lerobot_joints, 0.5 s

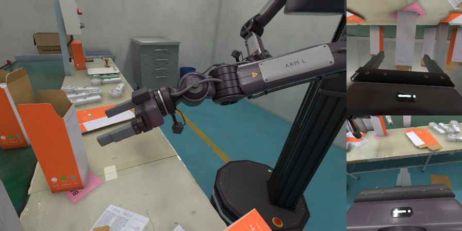R joints 34 5 -115 85 47 -44 -140, 343 208 125, 68 56 -48, 65 -76 4, 0. L joints -16 31 12 81 11 -14 38, 509 605 155, 78 51 -36, -54 84 1, 110. Torso joints 850. Camera 259 873 365, 30 -83 -47, -93 -36 4
{"right_j1.pos": 34.3, "right_j2.pos": 4.6, "right_j3.pos": -114.7, "right_j4.pos": 85.2, "right_j5.pos": 46.6, "right_j6.pos": -43.7, "right_j7.pos": -140.2, "right_grip.pos": 0, "left_j1.pos": -15.6, "left_j2.pos": 31.3, "left_j3.pos": 11.7, "left_j4.pos": 81.3, "left_j5.pos": 11.2, "left_j6.pos": -13.7, "left_j7.pos": 38.1, "left_grip.pos": 100, "t1.pos": 850.4}

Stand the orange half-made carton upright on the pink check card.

{"done": true}
